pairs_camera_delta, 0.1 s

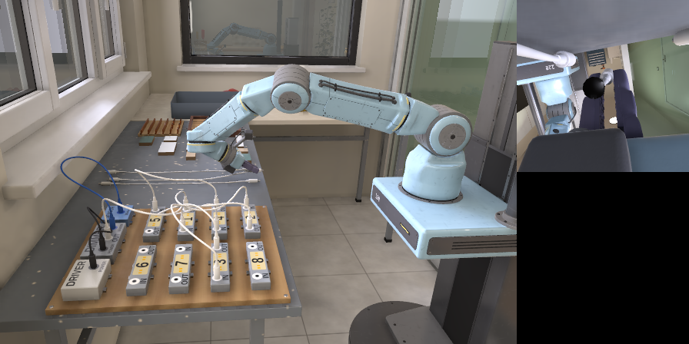R -12 -9 1274, 80 43 41, -27 -36 89, 10. Camera 500, 2 -93 -37

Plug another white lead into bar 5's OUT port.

position x=+34 y=-33 z=-11 rotation rx=-0.5 ry=-0.9 rz=+2.3 grip=-10
